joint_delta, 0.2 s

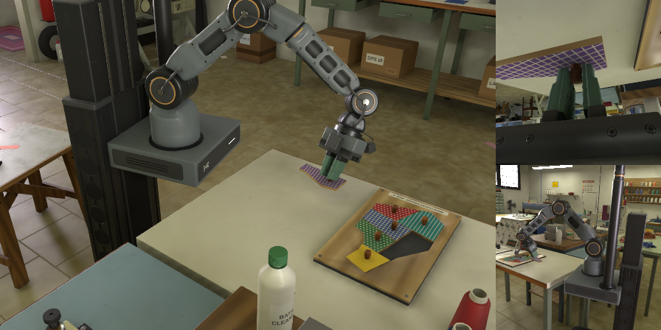R joints -3 40 91 -28 67 -46, 528 -56 87, -21 -45 -87, 91 -42 0, 12. Torso joints 463. Base. Camera 723 -1049 677, -33 80 -50, 92 39 1

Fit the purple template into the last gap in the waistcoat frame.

R515531444443445353488 B500500500
